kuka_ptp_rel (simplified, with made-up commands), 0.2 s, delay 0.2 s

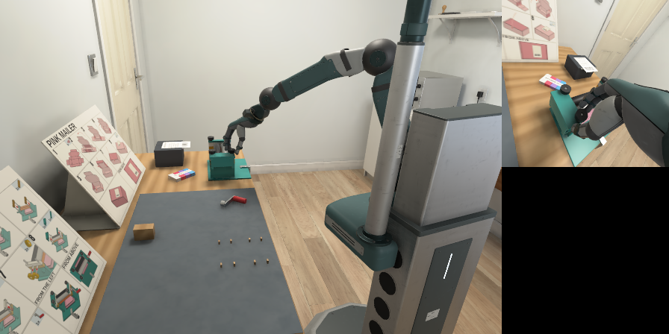R joints -41 11 109 20 27, 464 391 117, -10 27 -96, 94 34 0, 34, tips 15 22 124, 24 72 125, 6 71 125. Torso joints 470. Base. Camera -608 740 527, 86 -34 -39, -36 -93 1

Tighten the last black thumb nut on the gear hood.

PTP_REL {A1 -0.51, A2 0.48, A3 -1.10, A4 0.85, A5 -7.81}
GRIP(34.5)
